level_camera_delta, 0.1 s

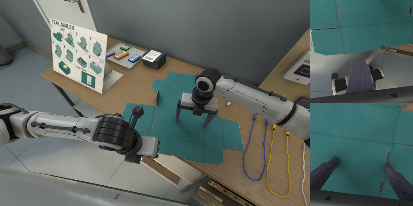R 166 539 311, 0 100 0, 98 0 -22, 115. L -11 507 154, 31 94 11, 94 -28 -20, 0. Base. Head 10 52. Camera 554, 0 79 62, 100 0 0

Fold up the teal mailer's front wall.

R499516500500500500501 L506542503513496494500 B500500500 E499499
